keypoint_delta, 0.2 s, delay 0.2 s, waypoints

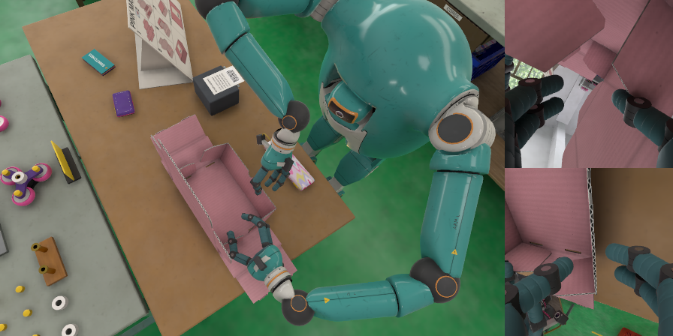R 76 787 298, -21 89 -40, 76 40 51, 33, tips 0 -23 145, 12 23 146, -12 31 146. L 9 784 184, -55 26 80, -67 43 -60, 43, tips 0 30 145, 12 -31 147, -12 -31 147. Base. Camera 1678, 5 91 41, 100 -5 0

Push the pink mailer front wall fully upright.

R468510472501505506511504509t500497500i500502500m500494500 L500512499493508493507494507t500512501i500500500m500500500 B500500500
